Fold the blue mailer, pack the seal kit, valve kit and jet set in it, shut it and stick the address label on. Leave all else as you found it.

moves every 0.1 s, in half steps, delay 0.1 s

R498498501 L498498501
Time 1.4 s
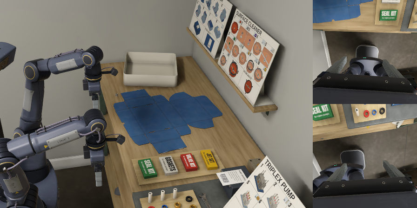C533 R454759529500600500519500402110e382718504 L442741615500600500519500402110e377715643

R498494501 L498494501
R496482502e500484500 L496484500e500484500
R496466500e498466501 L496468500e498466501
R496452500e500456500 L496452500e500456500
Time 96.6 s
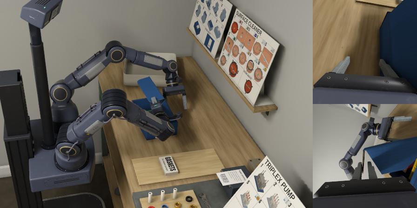C533 R505760659481496598526596509016e465708573 L537802701518582446405500468090e455725715

R505466451474500573500
R511472441478498554540
R511466459477488503540
R505460493477474453527
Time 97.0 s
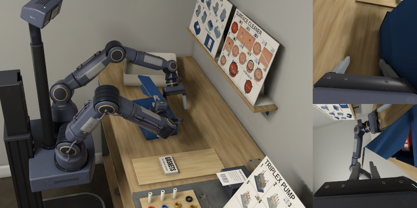C533 R507753649480506598483598491041e457704572 L537802701518582446405500468090e455725715

R499464516476466434500
R496474524475462432500
R494478528476460434500
R495484531476460438500
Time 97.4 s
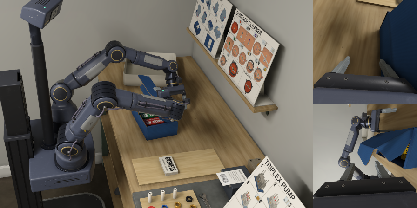C533 R508746652466536587533591475061e457702577 L537802701518582446405500468090e455725715

R493490535476460443500
R492494538478460446500
R490498538477460449500
R489502541475460450500
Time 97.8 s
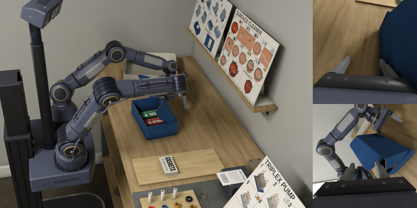C533 R507745659464564567573564478061e459701584 L537802701518582446405500468090e455724715

R488504544476460452500
R488504544475460454500
R489504546473460455500e498496564
R488504544473462455500
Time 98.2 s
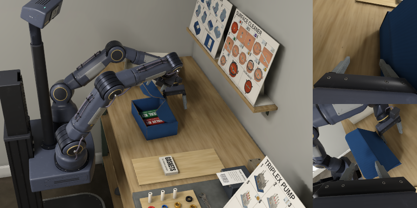C533 R505746669474586543595532495061e459700596 L537802701518582446405500468090e455724715

R489504541472462453500
R490504543470462453500
R488504544464464451500
R488506539463468453500
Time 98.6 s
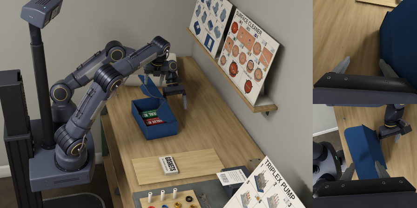C533 R503747678496598518598500519061e456699609 L537802701518582446405500468090e455725715

R484522521476480474500
R481544503488492495500
R481554489496500509500
R477558489497500513500
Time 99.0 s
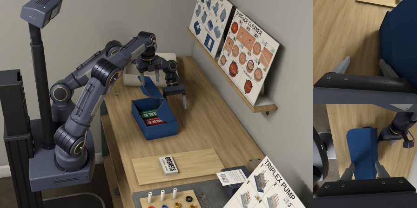C533 R500751682511599504594489532061e454699613 L537802701518582446405500468090e455725715

R477556489498500510500
R478554491
R492562497500500496500
R504566500504500485500 L496498497498500501500
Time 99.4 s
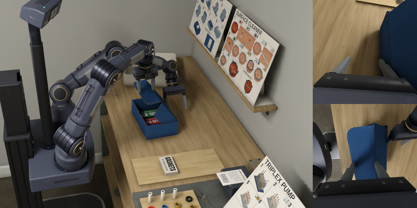C533 R495761680505600502595495532059e454698611 L537802701519582446405500468088e455725715

R504548500509500473500
R504538500512500465500 L496496497
R507532501514500462500
R513528503514500462500
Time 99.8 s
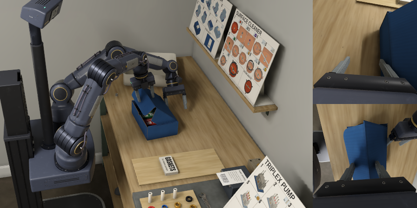C533 R496773681522597507592477532061e450696608 L537802701519582446405500468090e455725715

R513526503511500468500
R510524502507500479500
R504526500504500487500
R500528500503502492500
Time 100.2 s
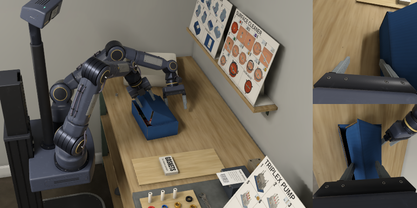C533 R498779681543589515584454529061e445694607 L537802701519582446405500468090e455725715

R497528499
R492522497500500500515
R472514489494500514500
R454504483490500530524
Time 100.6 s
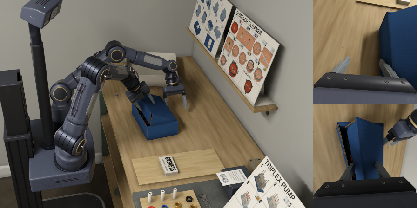C533 R497784681545588515583453529063e445694608 L537802701518582446405500468090e455725715

R456498484487500540500
R468502489486500543511
R477514494487500540500
R482526496488500535500
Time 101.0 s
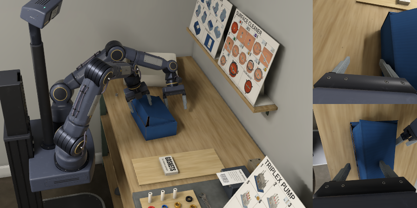C533 R490785678519598507593480531088e451697608 L537802701518582446405500468090e455725715

R487536497492500524500
R492540497
R495528498500500504500
R497510499499500503500
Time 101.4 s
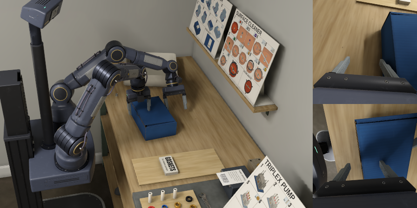C533 R488792678506600502595494532088e456700611 L537802701518582446405500468090e455724715

hold
hold
R511468477511498481460 L495478512
R524438450523496462460 L492458524
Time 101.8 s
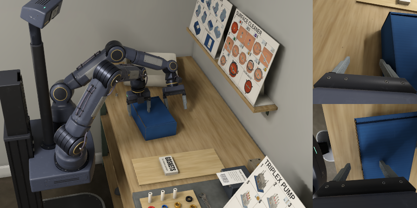C533 R488792678505600502595494532088e456700612 L537802701518582446405500468090e455725715

R539434420525500456460 L489446528
R551460405522506462500 L488452526
R564474395519512466460 L488456526503500501500
R563478393518514469464 L484458517503500501460
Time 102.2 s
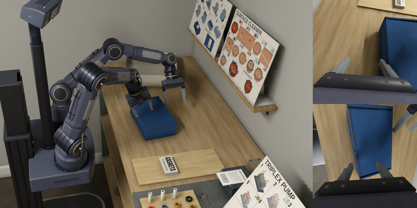C533 R498781660536591519588460526056e439692586 L535791707518582446405500468090e451721717

R562478391519516471500 L479462508505500502460
R559478390519518471500 L473466500508500503460
R561478389518518473500 L467470492508500503500
R562478391516518474500 L463472485511500504460
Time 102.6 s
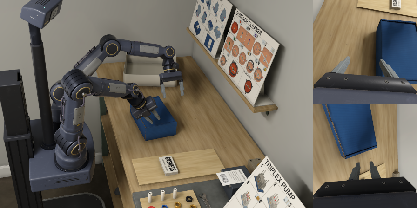C533 R511776637557578525579439509028e427693572 L530784708517585450405500468078e446715716

R565482392513518476500 L460476478513500504460
R564486395509516478500 L457480472513500504460e467462465
R566494395505512479500 L454482470513500504460
R571498395502510481500 L454482470514500506473
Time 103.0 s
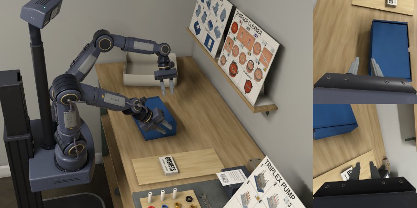C533 R525773614572565524568427494028e424694570 L522779703515589458405500467020e438706709

R562502413499508485500 L463484476513500504500
R553502427496506488500 L467486478511502504500
R546500435496502491500 L471486481509500504500
R553502427493500490500 L479490488506500504500
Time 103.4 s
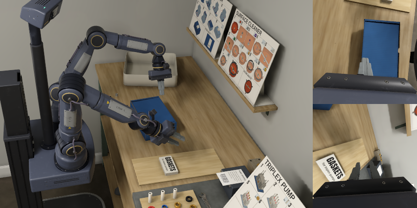C533 R538774597579558520560420492028e430694572 L514776698512593466405500468000e432701705

R564504410492498488500
R573506399489496487500
R573506396487492488500
R573506396486488489500
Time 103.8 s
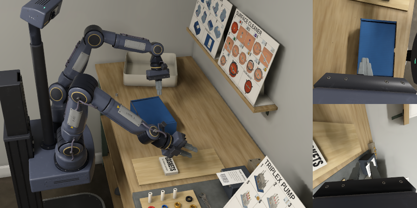C533 R552776577583552519554416499028e444697574 L513775697511594468405500468000e431701704

R571506400484484490500 L497498499
R549502429486488494500
R519498471
R501494497
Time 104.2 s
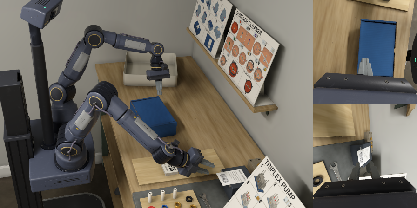C533 R564778560584551522549414512028e456703573 L513775697511594468405500468000e431700704

hold
hold
hold
hold
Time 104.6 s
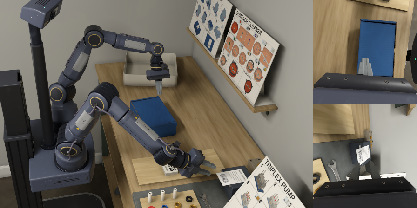C533 R565778559584550521549414512028e456703573 L513775697511594468405500468000e431700704

R498496505
hold
hold
hold
R508526503502498490500
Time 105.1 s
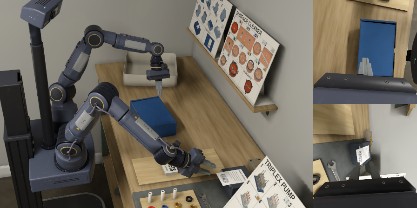C533 R565777560584550521549413512028e456703573 L513775697511594468405500468000e431700704

R521554505504498482500
R530566505505500484500
R534556510503500487500
R535536512
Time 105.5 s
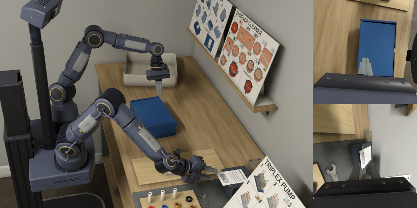C533 R570788561588541523540409510028e467711570 L513775697511594468405500468000e431700704

R534516510501500497500
R528504511
R519502506500500500472
R509500504
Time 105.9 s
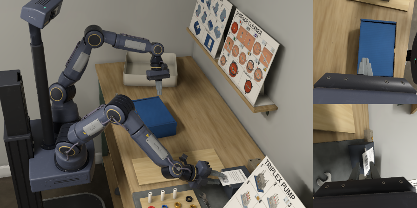C533 R577792563589539524538408510028e472715571 L513775697511594468405500468000e431700704

hold
hold
hold
hold
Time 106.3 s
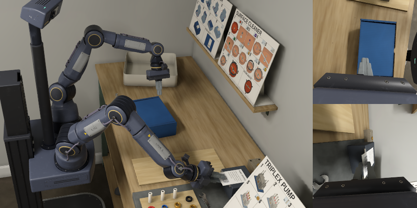C533 R578792563589539524537408510005e472715571 L513775697511594468405500468000e431700704

R496514500
R493508499
R490494498
R480468496
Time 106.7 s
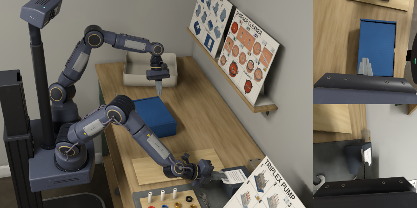C533 R578790563590537524536407509000e471715571 L513776697511594468405499468000e431701704

R467440501
R453432539
R445440583
R439456606501498497500
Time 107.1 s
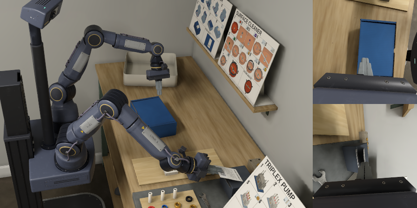C533 R571779568589539523538408510000e459704573 L513775697511594468405500468000e431700704

R433470607502498495500
R427486608502498495500
R424494607503498492500
R423498605503496492500
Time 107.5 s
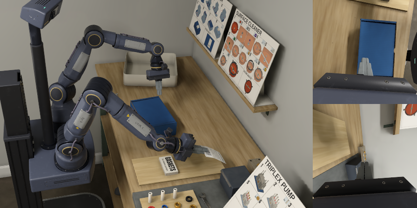C533 R559774588590536525535407509000e449698576 L513775697511594468405499468000e431701704

R423498605502496490500
R423498605502498490500
R422498608503498492500
R423498605503498492500
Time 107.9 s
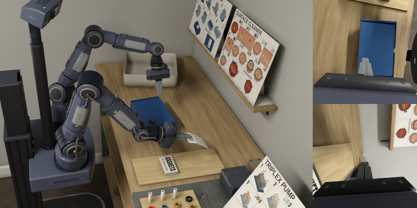C533 R540774613592529527528404508000e442694582 L513775697511594468405500468000e431701704

R423498605503496492500
R423498605503496492500
R425496605503498492500e504496570
R425498605503498492500e502498584
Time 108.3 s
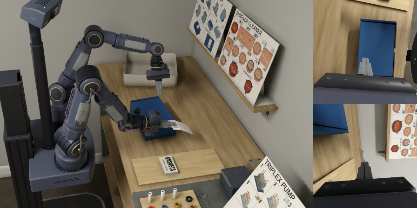C533 R524774636593523530522403507000e442693592 L513775697511594468405500468000e431701704

R422498608502498490500e499502592
R428500607503498492500
R435502608504498494500
R444506615
